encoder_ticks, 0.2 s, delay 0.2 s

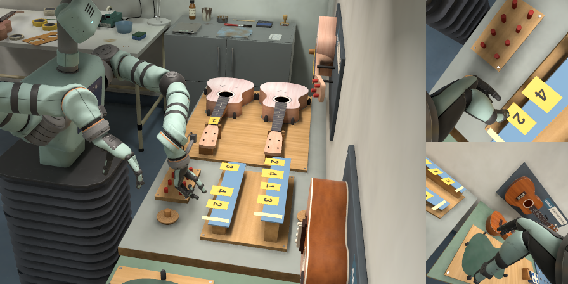R joints 54 136 -39 124 123 -62 55, 381 -435 287, 0 0 -100, 97 -25 0, 81, tips 13 -10 103, 18 89 104, 3 90 105. L joints 101 1 -82 62 -130 94 52, 502 -154 65, 78 -4 -63, 63 -4 78, 12, tips 12 -21 104, 13 -57 105, 5 -37 62. Torso joints 239. Base. Camera 779 -1355 934, -17 86 -49, 98 20 2
2666,3592,1601,3457,3448,1346,2673,81,13,-10,103,18,89,104,3,90,105,3192,2064,1119,2758,565,3119,2638,12,12,-21,104,13,-57,105,5,-37,62,239,0,0,2048

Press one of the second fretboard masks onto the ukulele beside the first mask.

2666,3591,1602,3457,3448,1345,2673,81,13,-10,103,18,89,104,3,90,105,3175,2023,1099,2714,524,3089,2701,13,12,-22,105,13,-57,105,5,-37,62,239,0,0,2048
